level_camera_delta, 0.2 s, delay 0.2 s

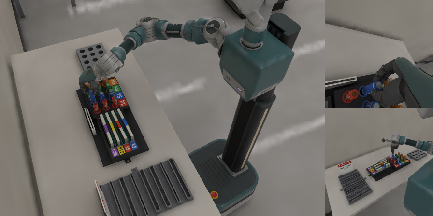R -297 1061 910, -1 100 0, -95 -1 32, 14, tips 15 33 124, 24 61 125, 6 62 125, -10 43 56, -22 42 51. Base. Camera 1179, 1 79 61, 100 -1 0

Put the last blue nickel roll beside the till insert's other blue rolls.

R499507499500500500486t501513495i499494498m500494498r500500500l500500500 B500500500
